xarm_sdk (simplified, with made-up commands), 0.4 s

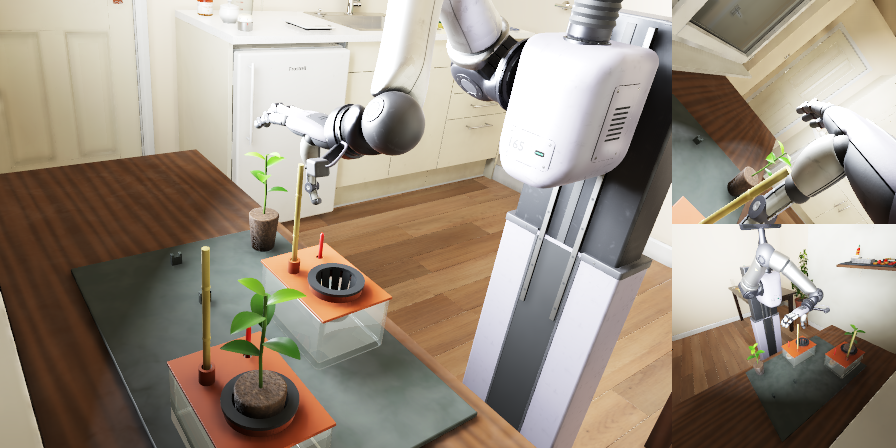R 492 -120 258, 6 -47 -88, 12 -87 47, 81, tips 13 -31 89, 18 110 90, 3 111 91, -10 111 88. Base. Camera 868 492 551, -54 -70 -46, -82 57 10
arm.set_servo_cartesian([492.0, -119.9, 258.0, 151.8, 0.3, 7.9])
arm.set_gripper_position(850)
arm.move_thumb(12.7, -31.1, 89.5)
arm.move_index(17.9, 110.1, 89.8)
arm.move_middle(3.2, 110.9, 91.1)
arm.move_ring(-10.3, 110.7, 87.8)
base.move(0.0, 0.0, 0.0)

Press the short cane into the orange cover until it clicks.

arm.set_servo_cartesian([492.0, -119.7, 205.6, 151.9, 0.2, 7.9])
arm.move_thumb(12.4, -30.7, 89.7)
arm.move_index(18.4, 109.3, 90.0)
arm.move_middle(3.6, 110.7, 91.4)
arm.move_ring(-10.0, 110.9, 87.6)
